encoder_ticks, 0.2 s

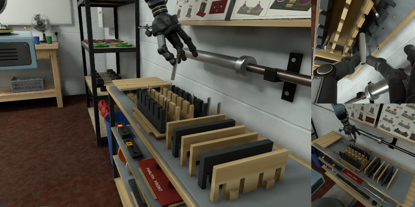R joints -2 28 8 120 -51 33 33, 674 -28 259, 20 -33 -92, 94 34 8, 8, tips 0 -17 175, 30 95 176, 0 15 177, -30 94 176. Torso joints 585. Camera 180 -798 389, 44 83 -33, 89 -47 1
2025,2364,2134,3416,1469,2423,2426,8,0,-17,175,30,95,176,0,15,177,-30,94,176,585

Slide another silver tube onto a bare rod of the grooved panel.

1989,2365,2049,3446,1324,2396,2479,0,0,2,166,30,95,175,0,-15,162,-30,94,176,585
